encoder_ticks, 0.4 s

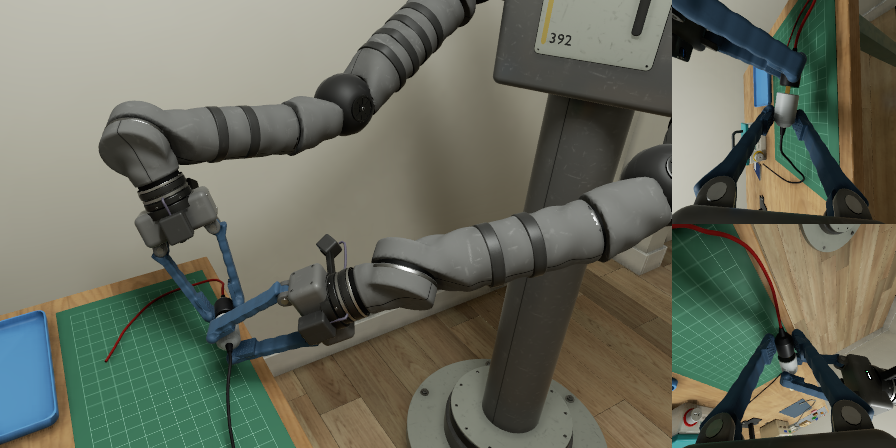R joints 56 8 17 45 142 139 66, 668 -295 81, -2 43 -90, -74 60 30, 26. L joints 59 -7 -74 41 87 -22 69, 714 -238 80, 49 -74 -46, -30 35 -89, 29. Camera 1053 177 596, -68 -49 -54, -58 82 0
2684,2142,2241,2558,3664,3632,2804,26,2717,1966,1210,2514,3042,1803,2828,29

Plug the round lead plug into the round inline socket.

2718,2121,2265,2503,3662,3575,2840,0,2717,1966,1210,2514,3043,1802,2828,19
